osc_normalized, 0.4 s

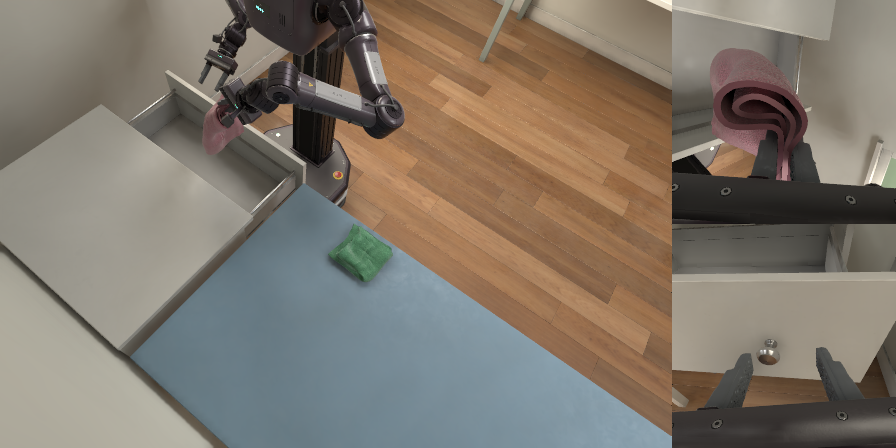R 203 -269 730, 88 14 -45, 16 -99 1, 62. L 424 78 1027, 0 -74 -67, 0 -67 74, 10. Base. Camera 979 786 1940, -44 -23 -87, -60 79 9

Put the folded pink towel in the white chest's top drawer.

[-0.036, -0.184, 0.267, -0.030, 0.201, 0.199, -0.13, 0.012, -0.232, -0.082, 0.000, 0.000, 0.000, 0.91, 0.000, 0.000, 0.000]
